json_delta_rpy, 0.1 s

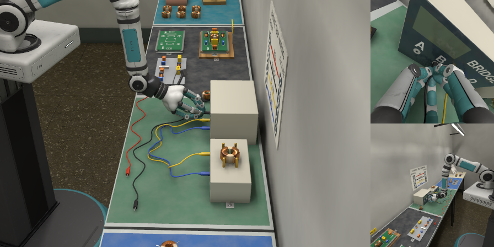R 636 211 49, 82 27 -50, 15 -95 -26, 3, tips 0 -8 145, 9 -2 145, 3 9 145, -7 8 147, -10 -2 148. Base. Camera 1148 -1272 1037, -30 78 -55, 94 35 -1

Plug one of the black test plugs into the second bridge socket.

{"arm": {"position": {"x": -0.9, "y": -0.7, "z": 0.0}, "grip": 0.22, "index": {"index_x": 1.1, "index_y": -0.6, "index_z": 0.7}, "middle": {"middle_x": 0.7, "middle_y": 1.0, "middle_z": 1.1}}}
